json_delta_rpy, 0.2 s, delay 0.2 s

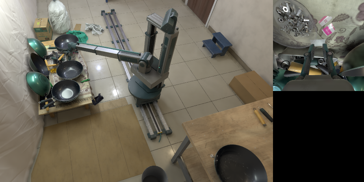R 539 -931 37, 34 -7 -94, 20 98 0, 25. Base. Camera 1148 1002 1827, -43 -43 -79, -75 66 5

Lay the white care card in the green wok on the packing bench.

{"arm": {"position": {"x": 0.3, "y": -0.2, "z": -0.6}}}
